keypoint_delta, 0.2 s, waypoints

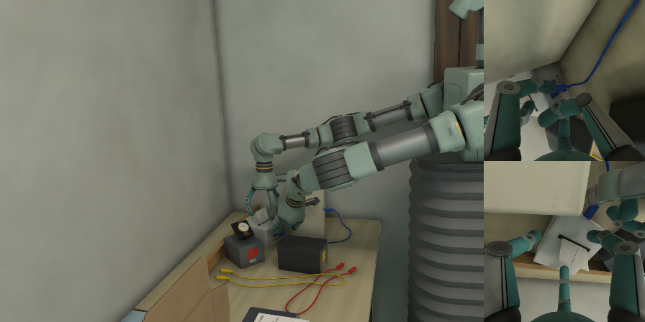R 42 527 1379, -4 100 -5, -62 -7 -78, 80, tips 0 -49 147, 41 24 147, -41 24 147. L 103 567 1303, -18 85 50, 77 44 -46, 32, tips 0 -28 100, 19 -11 132, -19 -11 133. Base. Camera 625, -2 24 97, 100 8 0

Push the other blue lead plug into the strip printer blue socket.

R499511505498500497502501505t500501500i501500500m500500500 L504521506495502495488497497t500499502i500500500m500500500
